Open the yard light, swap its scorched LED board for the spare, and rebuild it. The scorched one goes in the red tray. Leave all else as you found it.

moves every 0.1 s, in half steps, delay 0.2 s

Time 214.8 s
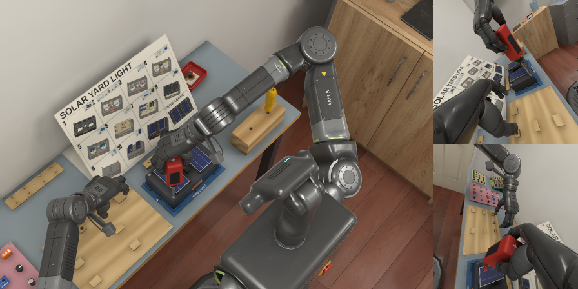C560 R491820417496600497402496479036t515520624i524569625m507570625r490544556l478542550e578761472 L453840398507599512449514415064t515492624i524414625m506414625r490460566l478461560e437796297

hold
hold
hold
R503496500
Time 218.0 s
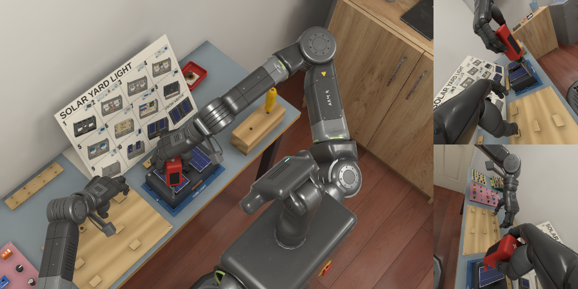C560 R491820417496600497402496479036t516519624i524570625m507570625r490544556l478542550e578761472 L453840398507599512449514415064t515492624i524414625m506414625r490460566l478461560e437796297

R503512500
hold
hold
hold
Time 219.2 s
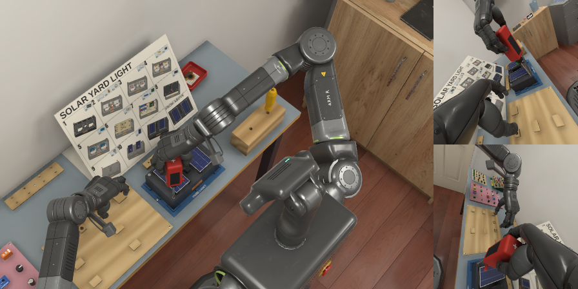C560 R491821417496600497402496478035t514520624i525569625m508570625r490544556l478542550e578761472 L453840398507599512449514415064t515492624i524414625m506414625r490460566l478461560e437796297

hold
Rt510548480i496477492m497475489
hold
Rt513549479
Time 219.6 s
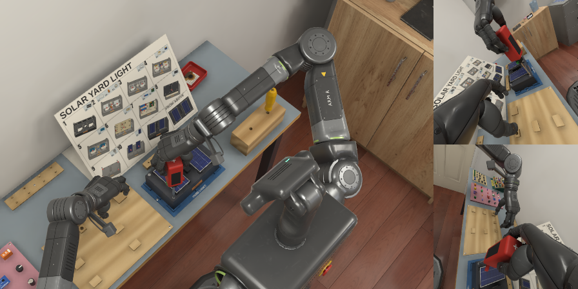C560 R491821416496600497403496478035t512519624i525568625m508570625r490544556l478542550e578761472 L453840398507599512449514415064t515492624i524414625m506414625r490460566l478461560e437796297

hold
hold
hold
Rt515549479
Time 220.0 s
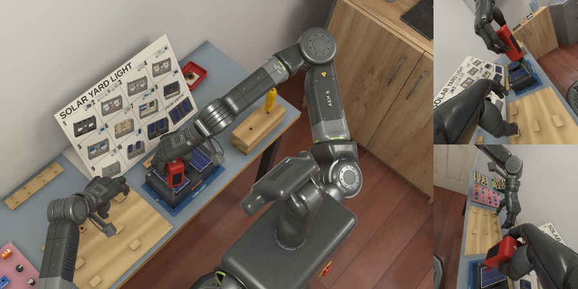C560 R492821416496600496403496476035t510519624i525567625m507570625r490544556l478542550e578762472 L453840398507599512449514415064t515492624i524414625m506414625r490460566l478461560e437796297

hold
Rt516550478
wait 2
R499508507503490500500e503500503
R499504507503474500500
R499502507500466500500t515550478m499476489
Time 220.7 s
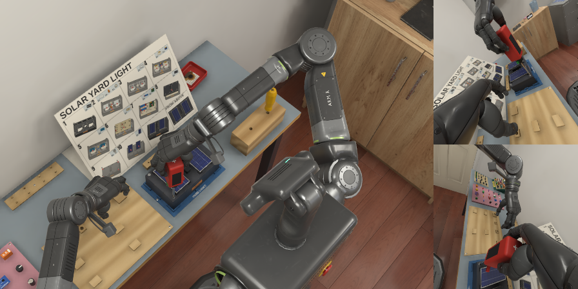C560 R492821416496600496403496476035t511519624i525567625m506570625r490544556l478542550e578762472 L453840398507599512449514415064t515492624i524414625m506414625r490460566l478461560e437796297

R500500503500462500500
R500498500500462500500t510550478i497476491m500478490
R500498500499462501500
R501494499499460501500t502549478m500481491
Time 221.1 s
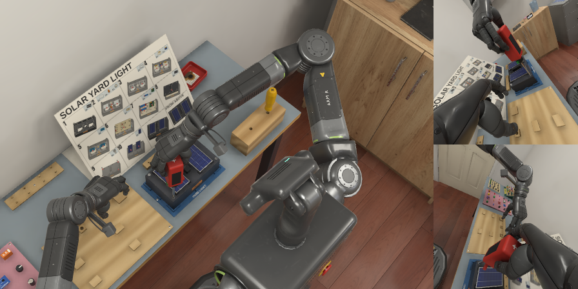C560 R491821417498600496411496454035t520519625i523569625m505568624r490544556l478542550e578766474 L453840398507599512449514415064t515492624i524414625m506414625r490460566l478461560e437796297

R501492499499464501500
R500492497499476501500t496549479i498474491
R501494499
Rt496549479m500482492
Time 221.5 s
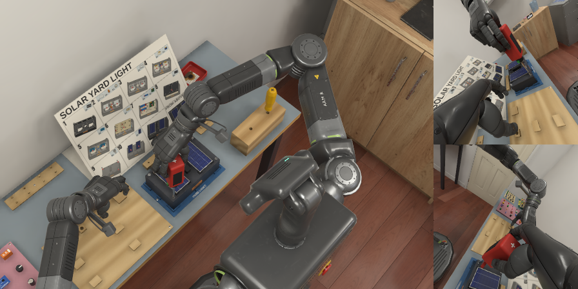C560 R491821417499600495428496431034t526519624i522570625m505566624r490544556l478542550e575773475 L453840399507599512449514415064t515492624i524414625m506414625r490460566l478461560e437796297

hold
R503492500t497548479
R501472501500502500500e501482496
R496454504500506500500e501470493
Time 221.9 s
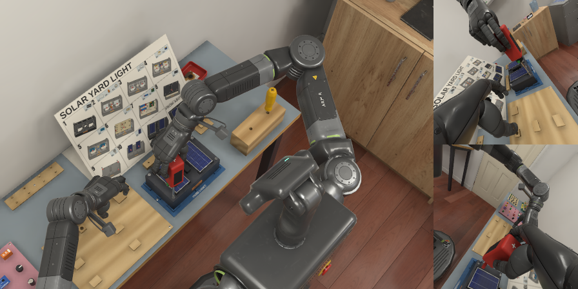C560 R491820416499600495431496428035t522519625i522570625m504567625r490544556l478542550e574774475 L453840398507599512449514415064t515492624i524414625m506414625r490460566l478461560e437796296

R486460514501518501500t499548479m501480490
R476478525501528501500
R471492530500534500500
R468496530500536500500i499474491m500477490
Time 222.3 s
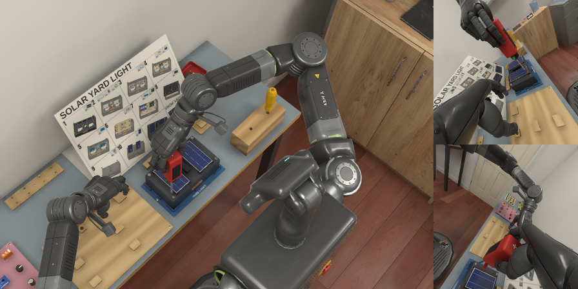C560 R489814418498600495427496432035t518520625i522570625m504569625r490544556l478542550e575769474 L453840398507599512449514415064t515492624i524414625m506414625r490460566l478461560e437796296

R467496532501538499500
R468496530503538500500
R468496530501536501500i496477492m499475489e491470486
R470496532501536501500
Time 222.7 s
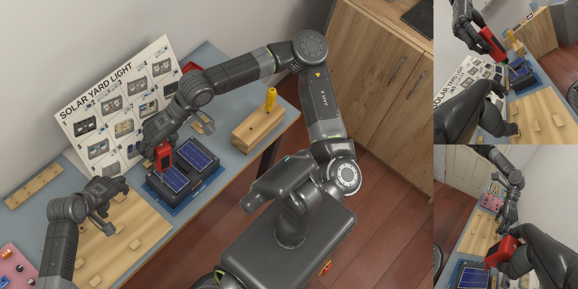C560 R482814425498600496412496453035t513520624i526569625m506571625r490544556l478542550e574765473 L453840399507599512449514415064t515492624i524414625m506414625r490460566l478461560e437796297

R472498529501534501500
R476502525501530501500
R485516516500520500500t508548480
R493524507500510500500
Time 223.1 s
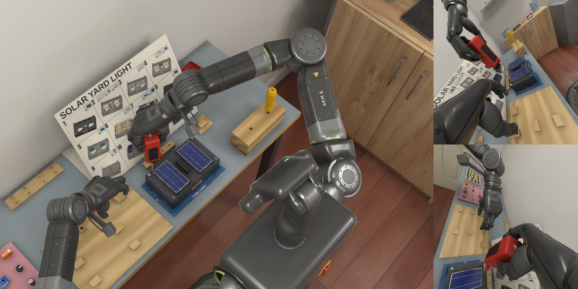C560 R475814431497600498403496477035t512520624i526569625m505571625r490544556l478542550e572760470 L453840398507599512449514415064t515492624i524414625m506414625r490460566l478461560e437796296

R500518503
hold
R503498500501500501500
hold
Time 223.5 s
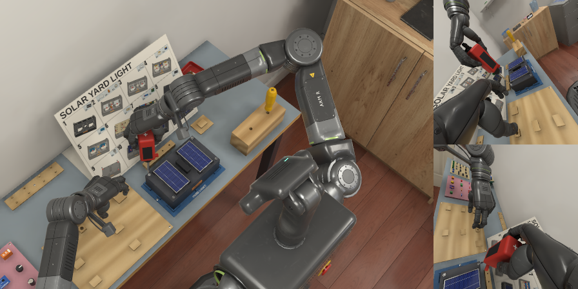C560 R472818433497600498401496487036t513520624i526569625m505570625r490544556l478542550e570760470 L453840398507599512449514415064t515492624i524414625m506414625r490460566l478461560e437796296

Rt508548479i495476491m500476489
hold
hold
R507496498
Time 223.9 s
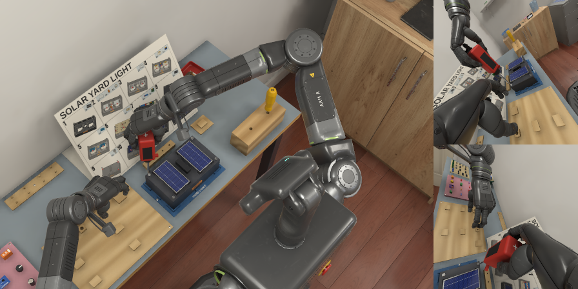C560 R472818433496600498401496487036t513520624i525569625m505570625r490544556l478542550e570760470 L453840398507599512449514415064t515492624i524414625m506414625r490460566l478461560e437796296

R510496496
hold
R504496498
R503498500
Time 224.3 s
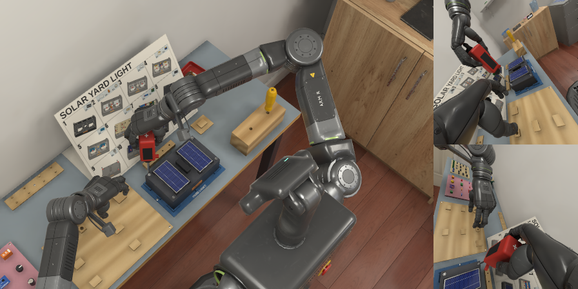C560 R473818433496600498401496487036t514519625i523570625m504570625r490544556l478542550e570760470 L453840398507599512449514415064t515492624i524414625m506414625r490460566l478461560e437796296

R503502500
R503504500
R503502500
R504502498
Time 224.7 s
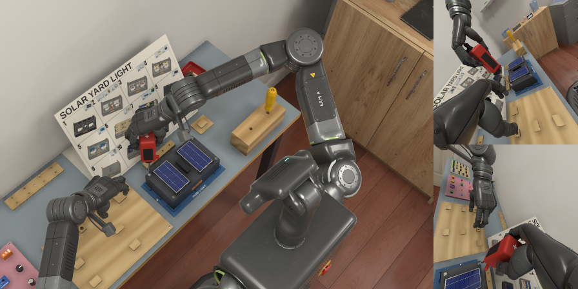C560 R473819433496600498401496487036t514519625i523570625m504570625r490544556l478542550e570760470 L453840398507599512449514415064t515492624i524414625m506414625r490460566l478461560e437796296

R504502498
hold
hold
R503504500
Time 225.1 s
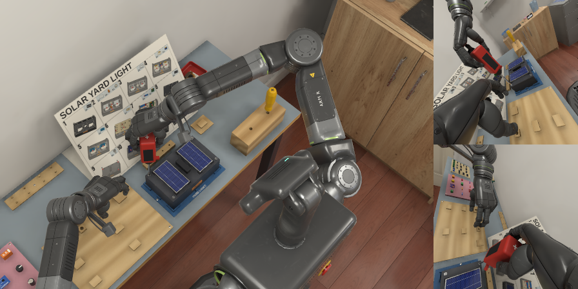C560 R473820433496600498401496487036t514519625i523570625m504570625r490544556l478542550e570761470 L453840398507599512449514415064t515492624i524414625m506414625r490460566l478461560e437796296

R503508500
R503510500
R503512500
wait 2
R503512503
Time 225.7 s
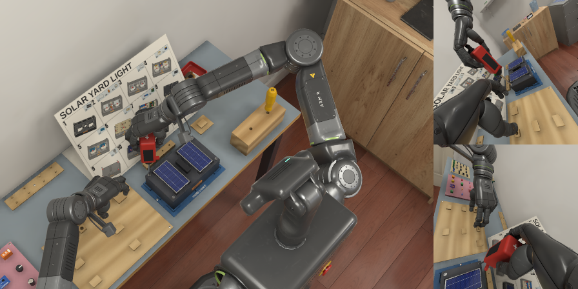C560 R473820433496600498401495487036t514519625i523569625m504570625r490544556l478542550e570761470 L453840398507599512449514415064t515492624i524414625m506414625r490460566l478461560e437796297

hold
hold
R504512501
hold
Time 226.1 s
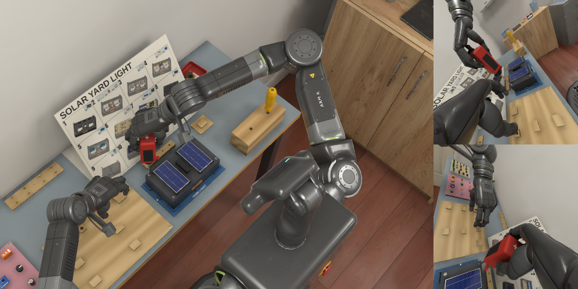C560 R473820433496600498401496487036t514519625i523569625m504570625r490544556l478542550e570761470 L453840398507599512449514415064t515492624i524414625m506414625r490460566l478461560e437796297

hold
R503512500
hold
hold
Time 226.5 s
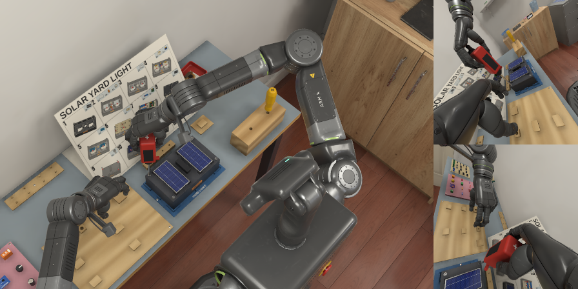C560 R473820433496600498401496487036t514519625i523569625m504570625r490544556l478542550e570761470 L453840398507599512449514415064t515492624i524414625m506414625r490460566l478461560e437796297

Rt505548479i498475491m501478490
R504512501
hold
hold
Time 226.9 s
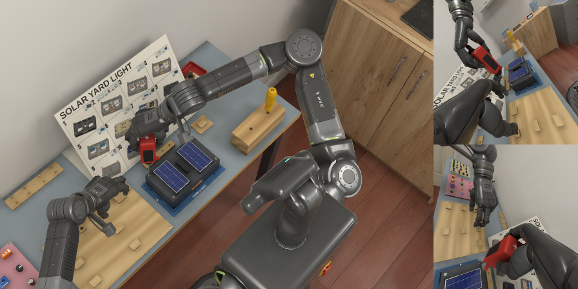C560 R473820433496600498401496487036t514519625i523569625m504570625r490544556l478542550e570761470 L453840398507599512449514415064t515492624i524414625m506414625r490460566l478461560e437796297

hold
R503512500
hold
R504512501
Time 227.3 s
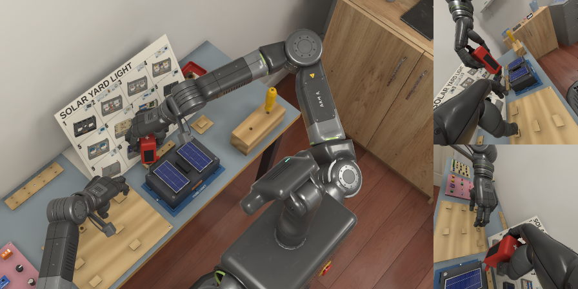C560 R473821433496600498401496487035t512519624i525569625m506570625r490544556l478542550e570761470 L453840398507599512449514415064t515492624i524414625m506414625r490460566l478461560e437796297

Rt508548479m500477490
hold
hold
R503512500
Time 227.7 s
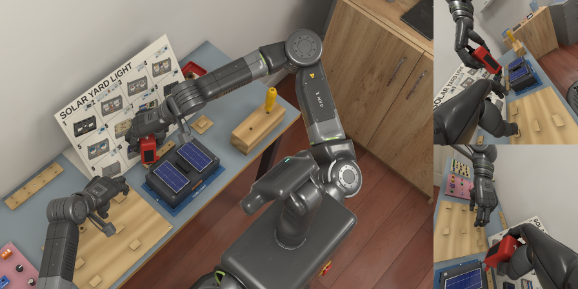C560 R473821433496600498401496487035t512519624i525569625m506570625r490544556l478542550e570761470 L453840398507599512449514415064t515492624i524414625m506414625r490460566l478461560e437796297

Rt510548479i495476491m497476490
hold
hold
hold
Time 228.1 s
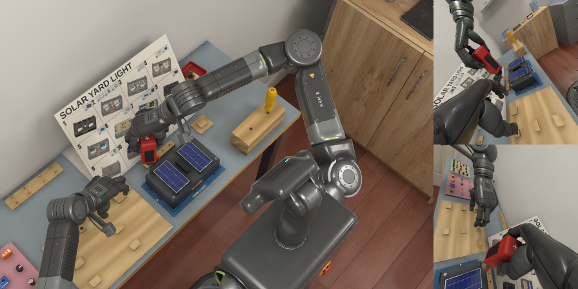C560 R473821433496600498401496487035t512520624i526568625m508571625r490544556l478542550e570761470 L453840398507599512449514415064t515492624i524414625m506414625r490460566l478461560e437796297

hold
Rt511549479
hold
Rt513549479
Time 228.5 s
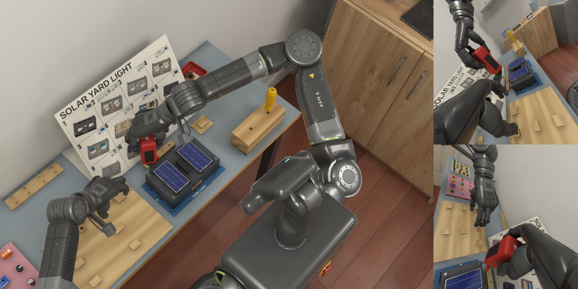C560 R473821432496600499401496486035t511520624i525568625m508571625r490544556l478542550e570761470 L453840398507599512449514415064t515492624i524414625m506414625r490460566l478461560e437796297

hold
Rt515549478m497475489
hold
Rt517549478m496474489
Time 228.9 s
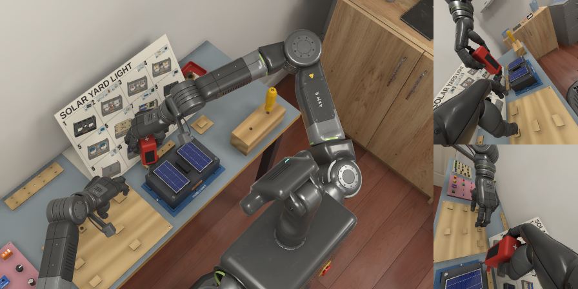C560 R473821432496600498401496485035t510520624i526568625m509571625r490544556l478542550e569762470 L453840398507599512449514415064t515492624i524414625m506414625r490460566l478461560e437796297

R504510507501502499500
R504506507501490499500e502508504
R504504507501476501500t518549478i495476491e503520508
R504502507501466501500e503528511
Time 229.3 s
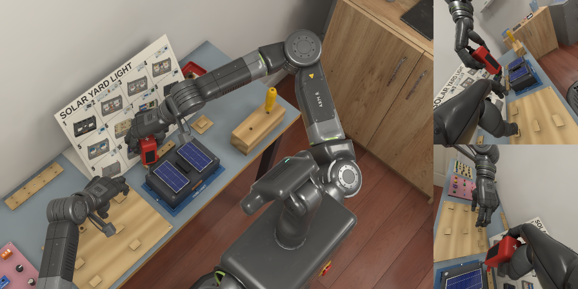C560 R473821432497600498401496484035t510520624i526568625m507571625r490544556l478542550e569762470 L453840398507599512449514415064t515492624i524414625m506414625r490460566l478461560e437796297

R503500506500462500500e496534510
R503498503500462500500i495474490m500477490
R504498501500462500500
R504494501500462500500t506550477m500480491
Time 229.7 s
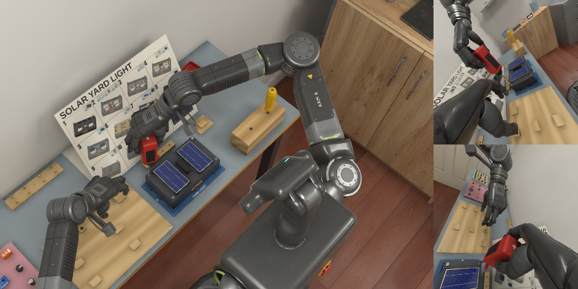C560 R473821433497600498408496461035t518519625i525569625m505569625r490544556l478542550e569767472 L453840399507599512449514415064t515492624i524414625m506414625r490460566l478461560e437796297

R503492500500464500500t502550477
R503492500500478500500
R503492500500492500500t496549478m500483492
hold
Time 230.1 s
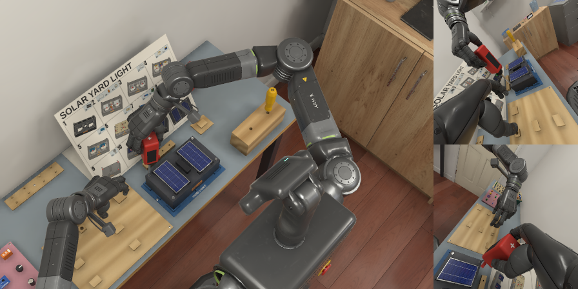C560 R473821433498600497422497437034t527519625i521570625m506566624r490544556l478542550e566775473 L453840398507599512449514415064t515492624i524414625m506414625r490460566l478461560e437796296

Rt495549478
R503492500t495549478
R506470503500502500500
R513450510500506500500t495549478m499482492e517474500
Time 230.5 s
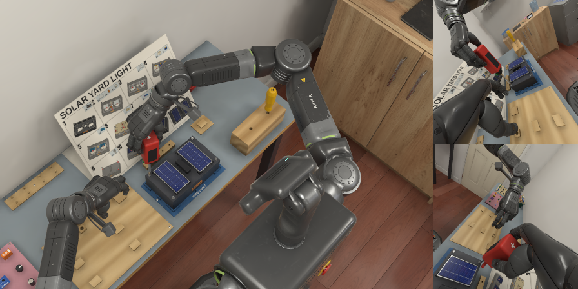C560 R473820433498600497425496434034t525519625i521570625m506566624r490544556l478542550e566775473 L453840398507599512449514415064t515492624i524414625m506414625r490460566l478461560e437796296

R536456535500518500500e550472509
R561480561500532500500e581480517
R574494576499538499500t501548479i499474491m500479491e598494519
R577496579499540499500e598498513
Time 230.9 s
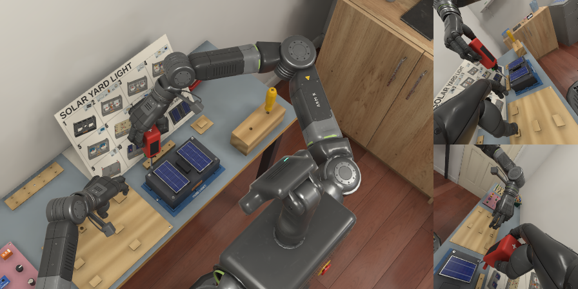C560 R476814436498600497421497439035t517519625i521570625m506569625r490544556l478542550e570771474 L453840398507599512449514415064t515492624i524414625m506414625r490460566l478461560e437796296

R574496576501540499500m499477490e595502508
R572496575501538499500e595504502
R567498569500536500500e583504497
R559502560500532500500
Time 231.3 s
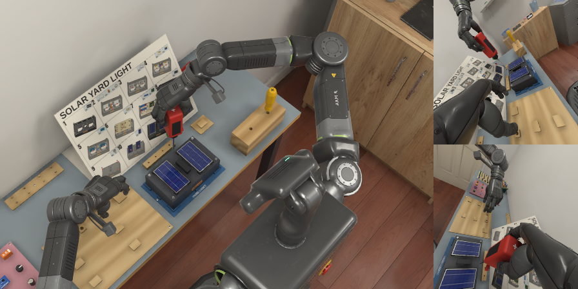C560 R492813453497600498407497464035t512520624i523570625m507571625r490544556l478542550e591771477 L453840399507599512449514415064t515492624i524414625m506414625r490460566l478461560e437796296

R540514539501520499500
R522526521501510499500
R507520507
Rt507548479
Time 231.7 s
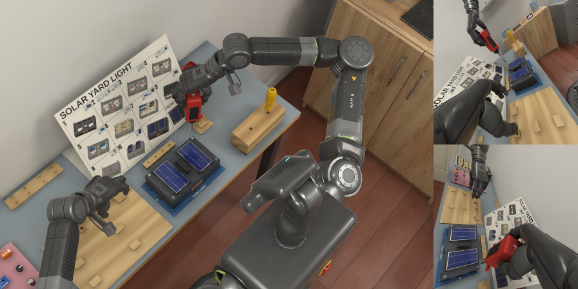C560 R504815465497600498401496486036t512520624i522570625m505570625r490544556l478542550e606773476 L453840399507599512449514415064t515492624i524414625m506414625r490460566l478461560e437796296

hold
hold
hold
hold
